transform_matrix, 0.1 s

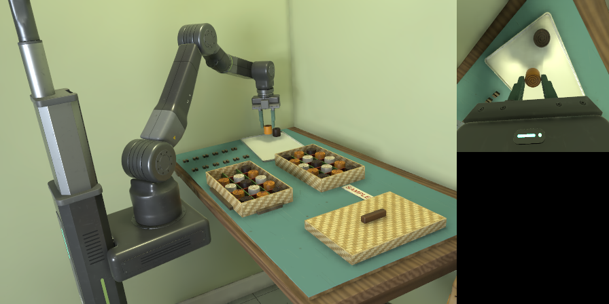R 660 223 90, 0 0 -100, 72 -70 0, 35. Base. Camera -274 -1042 554, 47 81 -34, 84 -53 -10
matrix: 0.698 0.716 0.000 0.660 0.716 -0.698 -0.003 0.223 -0.002 0.002 -1.000 0.090; gripper: 0.035
base: 0.000 0.000 0.000

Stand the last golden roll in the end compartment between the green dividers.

matrix: 0.698 0.716 -0.001 0.641 0.716 -0.698 -0.002 0.211 -0.002 0.001 -1.000 0.119; gripper: 0.034
